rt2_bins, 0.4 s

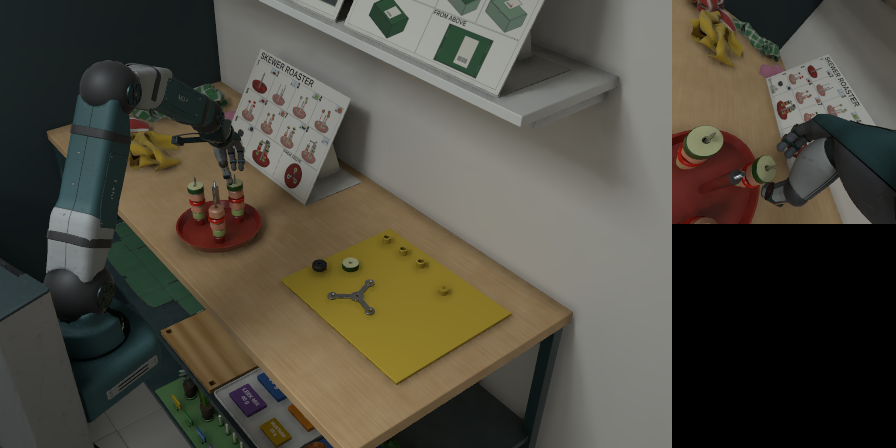R 629 189 152, 6 -10 -99, 90 45 0, 48, tips 15 15 124, 24 78 125, 6 79 125. Base. Camera -461 -941 1081, 66 49 -57, 60 -80 0

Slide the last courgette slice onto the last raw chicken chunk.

0 116 75 147 136 131 94 125 128 128 128 128 128 128 128 128 128 128 128 128
